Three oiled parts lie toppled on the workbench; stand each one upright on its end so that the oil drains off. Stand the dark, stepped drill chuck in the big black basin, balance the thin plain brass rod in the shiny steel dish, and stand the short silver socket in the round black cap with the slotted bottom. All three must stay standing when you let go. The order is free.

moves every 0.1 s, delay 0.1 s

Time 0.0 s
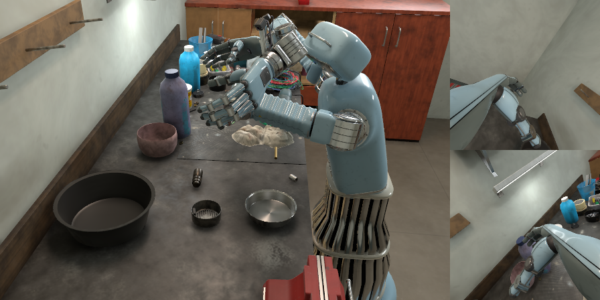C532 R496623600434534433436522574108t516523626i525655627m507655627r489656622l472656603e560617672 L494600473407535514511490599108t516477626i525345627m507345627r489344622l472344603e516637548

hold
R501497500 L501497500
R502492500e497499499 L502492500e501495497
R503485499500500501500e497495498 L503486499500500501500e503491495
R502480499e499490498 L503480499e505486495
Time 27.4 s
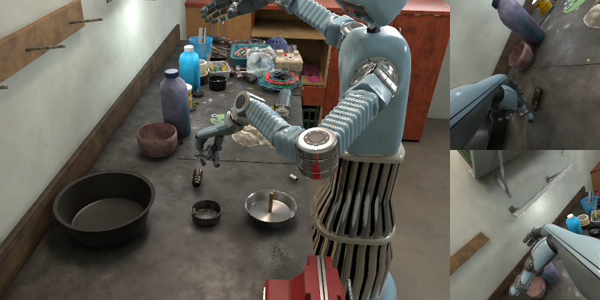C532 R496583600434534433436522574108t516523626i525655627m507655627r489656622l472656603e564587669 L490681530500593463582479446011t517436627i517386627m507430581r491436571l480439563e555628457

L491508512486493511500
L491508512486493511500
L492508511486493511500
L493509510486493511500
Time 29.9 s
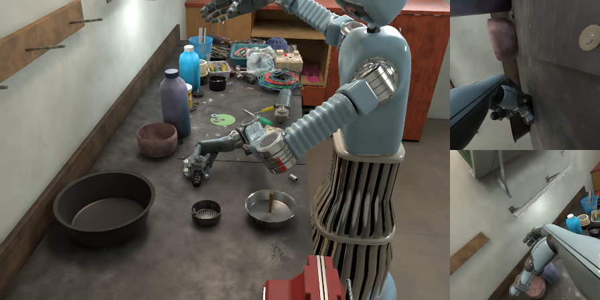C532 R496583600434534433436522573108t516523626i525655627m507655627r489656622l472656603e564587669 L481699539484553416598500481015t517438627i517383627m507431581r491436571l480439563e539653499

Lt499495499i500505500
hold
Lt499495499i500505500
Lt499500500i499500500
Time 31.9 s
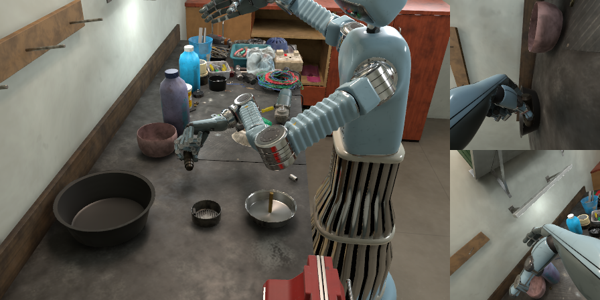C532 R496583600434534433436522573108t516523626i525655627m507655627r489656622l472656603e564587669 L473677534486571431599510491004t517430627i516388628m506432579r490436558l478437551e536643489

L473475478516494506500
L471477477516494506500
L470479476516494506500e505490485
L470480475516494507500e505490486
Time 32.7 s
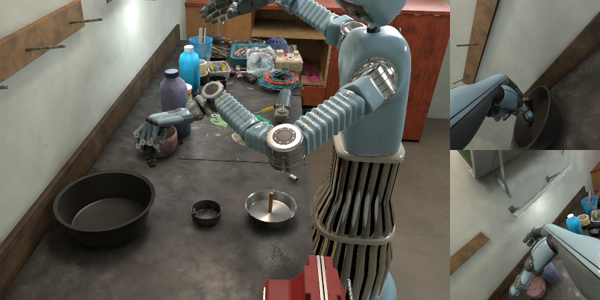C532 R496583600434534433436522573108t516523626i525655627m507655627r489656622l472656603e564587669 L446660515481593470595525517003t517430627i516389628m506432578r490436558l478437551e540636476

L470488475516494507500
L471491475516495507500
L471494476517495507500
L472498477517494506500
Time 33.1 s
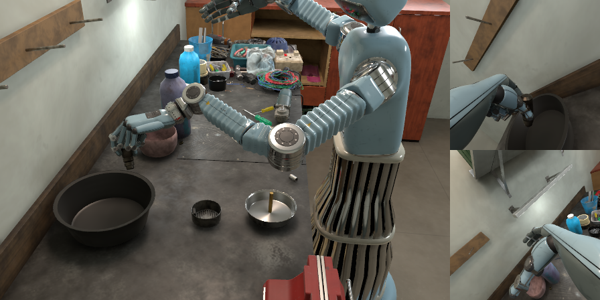C532 R496583600434534433436522573108t516523626i525655627m507655627r489656622l472656603e564587669 L432655505475596492591527532003t517430627i516389628m506432578r490436558l478437551e540635476

L473501478516494506500
L475505479516494507500e496502507
L478512481516494507500e496504509
L481522483515494506500t498491498i503516496m501501496e497509512
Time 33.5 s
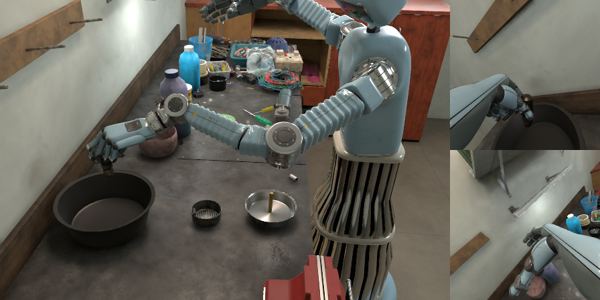C532 R496583600434534433436522574108t516523626i525655627m507655627r489656622l472656603e564587669 L420656496467593515586523546003t517430627i516389628m506432578r490436558l478437551e538636479

L485530487514494506500e498513513
L491535492510496505500
L496535496507497503500
L500530499504498502500
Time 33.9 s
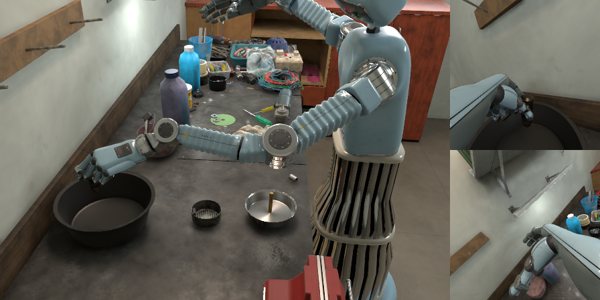C532 R496583600434534433436522574108t516523626i525655627m507655627r489656622l472656603e564587669 L412668490458586531580519557002t517430627i516389628m506432579r490436558l478437551e537640484

L501523500
L501513501
hold
hold
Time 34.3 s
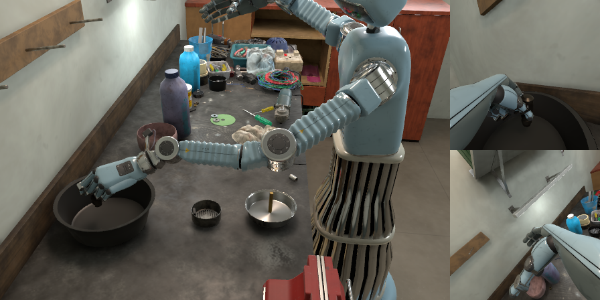C532 R496583600434534433436522574108t516523626i525655627m507655627r489656622l472656603e564587669 L412678490456584533579518559003t517431627i516389628m506433579r490436558l478437551e538644488

hold
hold
hold
hold
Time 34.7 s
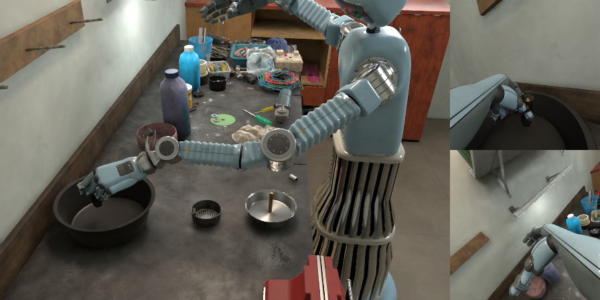C532 R496583600434534433436522573108t516523626i525655627m507655627r489656622l472656603e564587669 L412678490456584533579518559003t517431627i516390628m506433579r490436558l478437551e538644488

hold
L501498500
hold
hold
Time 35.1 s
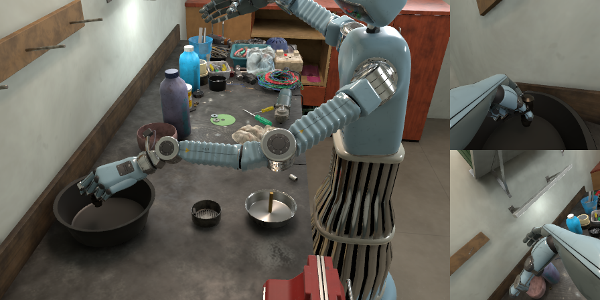C532 R496583600434534433436522573108t516523626i525655627m507655627r489656622l472656603e564587669 L412678490456584533579518559003t517431627i516389627m506433579r490436558l478437551e538644488

hold
L500499500503499502500
L500501500506498504500
L499504500508497505500
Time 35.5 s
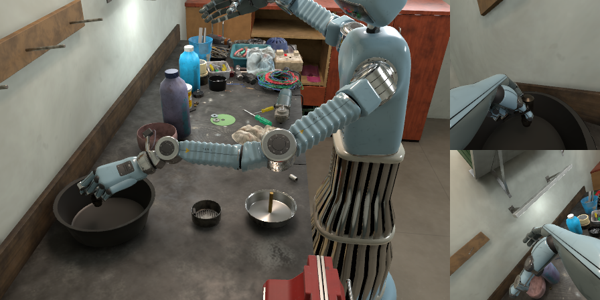C532 R496583600434534433436522573108t516523626i525655627m507655627r489656622l472656603e564587669 L412678490455583534578518560003t517431627i516390627m506433579r490436558l478437551e538645488

L498508500509497505500
L497513501506498504500
L496517502503499502500
L497518502
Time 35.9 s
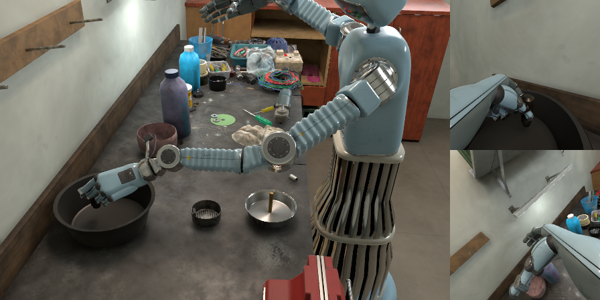C532 R496583600434534433436522574108t516523626i525655627m507655627r489656622l472656603e564587669 L411682490449575541575516564003t517431627i516390627m506433579r490436558l478437551e538648491

L499517501
L500512500
L501508500t497490497m501501496
L501504500
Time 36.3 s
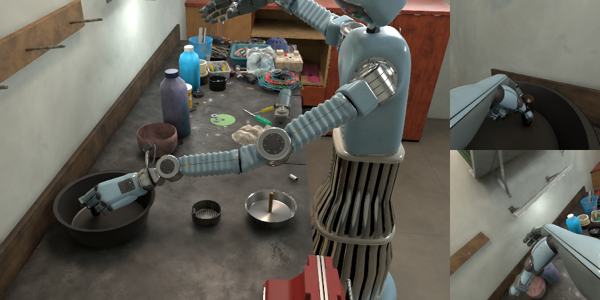C532 R496583600434534433436522574108t516523626i525655627m507655627r489656622l472656603e564587669 L409689491448574542575516564002t517431627i516391627m506433578r490436558l478437551e536648497

L501500500500499500500
hold
L500500500
hold
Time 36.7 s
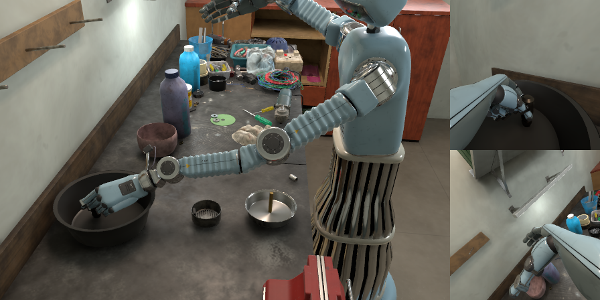C532 R496583600434534433436522573108t516523626i525655627m507655627r489656622l472656603e564587669 L410690491448574542574516565003t516431626i516391627m506432578r490436558l478437551e536648498

hold
hold
Ri499500500m499492501r500498501
Ri496500500m498465500r499479504l501490507
Ri493500500m499430479r500433491l504453517
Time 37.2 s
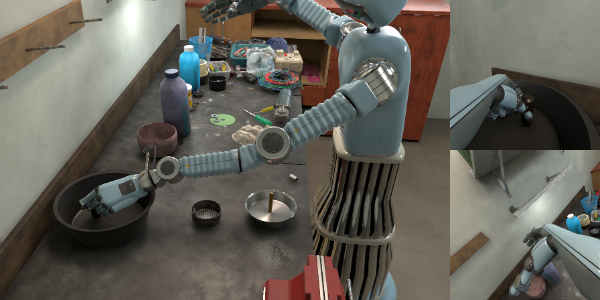C532 R496583600434534433436522573108t516523626i525655627m506653628r489656623l472656603e564587669 L410690491448574542574515565003t516431626i516391627m506432578r490436558l478437551e535648498

Ri493500500m501431461r501420466l508418496
Rm501456459r501439449l507423460
Rr502475461l504458445
Rm501495490r501494486l501489468
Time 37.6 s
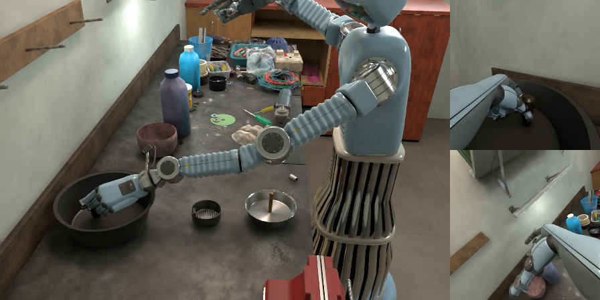C532 R496583600434534433436522573076t516522627i517655627m506574592r489570591l479571600e564587669 L410690491448574542574515565004t516432626i516390627m506432578r490436558l478437551e535648498

Rr501499497 Lt498489497m500501497
Rr500499497l501500497 Lt499489497r500499499
Rr500499497l501500497
R501500500t500505500i500494500r500499497l501500496 Lt500492498i502512497m500501498
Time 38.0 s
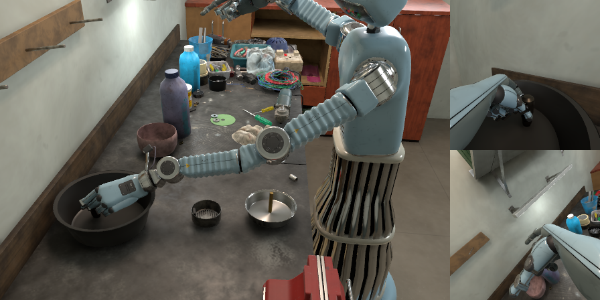C532 R496583600434534433436522573073t516523627i516655627m507569582r490564574l479560567e564587669 L410690491448574542574515565004t516432626i516390627m506431577r490436558l478437551e535648498

R503504497500501496500t500508502i500488500 Lt500498500i501504499m500501499r500500501
R506509494500503491500t500510501i500488500 L500499500t500502500i500499500m500501500r500501501
R508513490500504487500t500510500i500488500e489488485 L502493499t499504500i500498500
R510516488500505484500t500513500i500488500e491481483 L504486497t499505501i500496500
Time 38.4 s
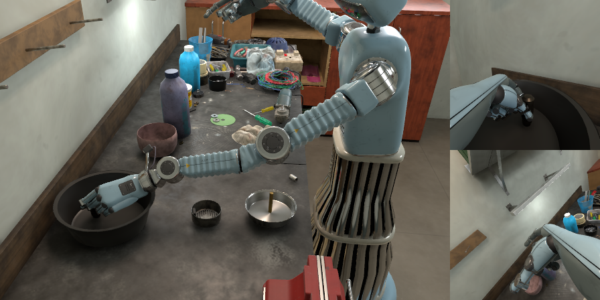C532 R498585599435538434439526575060t516530628i517644627m507569582r491563571l479560563e562586667 L410690491448574542574516565006t517433626i516388627m506431578r490436558l478438551e535648498

R513518487500505482500t500509500i500488500e495476483 L506478495t499513501i500489500m501500501r500499504l501501505
R514520486500505482500i500488500e497476483 L508473494t499511501m501500502r500501505l501501504
R514521486500505482500t500505498i500488500e497477482 L509468493t499507501i500495500m501499502r500501510l501501507
R514522486500505482500t500508500i500488500e497479481 L509466493t499503500m501498502l501500504
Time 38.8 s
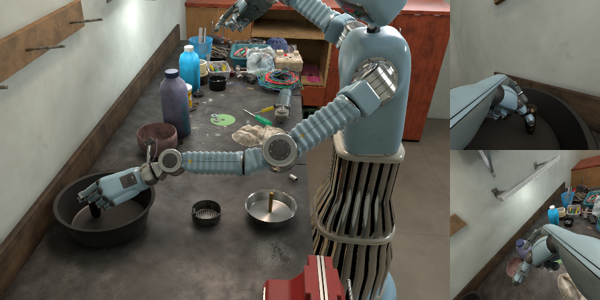C532 R503594593442553438453540579041t516542628i517629627m507569582r491563571l479560563e559576659 L412681489448574541574516565019t517441627i516378628m506433580r491436562l478439555e540649489

R514523485500505482500t500512500i500489500e498480482 L509466494r500500506l500499504
R514524485500505482500t500512500i500495500e497482480 L509469494l501500502e506489479
R515525485500505481500t500512499i500496500e497484480 L506463493r500500502l501500502
R515526484500504481500t500512499e496486478 L505457491r500500502
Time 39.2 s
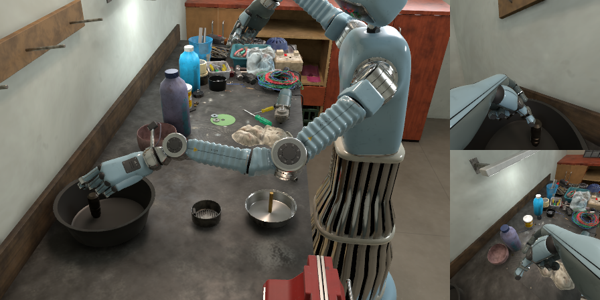C532 R509605587454567443473551582023t517553628i517615627m507570582r491563571l479560563e558567650 L416667486448574541574516565022t517443628i516378628m507432581r491437570l479438560e543646480

R515526484500504482500t499500500i500496500m500499498r500500499l501500499e496488479 L509455485l501500502
R515527484499505482500t499504499i500499500m500499500r500500501l501500500e492495479 L514456478
R516527483499505482500t499502500i500498500m500499499r499500500l501500499 L517458472
R516528484500505482500t499504500m500499496r500500497l501500497 L518461469
